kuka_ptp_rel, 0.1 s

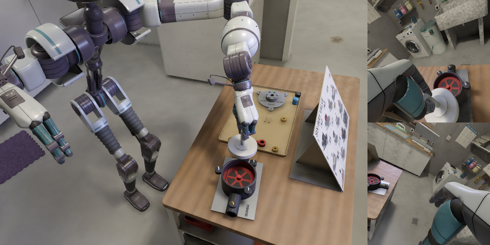R joints 103 94 -42 126 -88 88 -146, 496 -455 1293, 0 0 -100, 100 0 0, 119, tips 21 -14 152, 30 130 154, 6 130 155. L joints 114 44 -93 105 70 -55 33, 758 66 1011, -2 0 -100, -82 57 1, 2, tips 21 -42 153, 24 -72 154, 9 -55 78. Torso joints 464. Base. Camera 1124 -569 1795, -52 49 -69, 76 64 -12

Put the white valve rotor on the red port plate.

R: PTP_REL {A1 -0.04, A2 0.09, A3 -0.05, A4 0.04, A5 0.02, A6 -0.09, A7 -0.02}
L: PTP_REL {A1 -0.09, A2 -2.33, A3 0.09, A4 -1.69, A5 -0.33, A6 -0.26, A7 0.70}
L: GRIP(0.0)
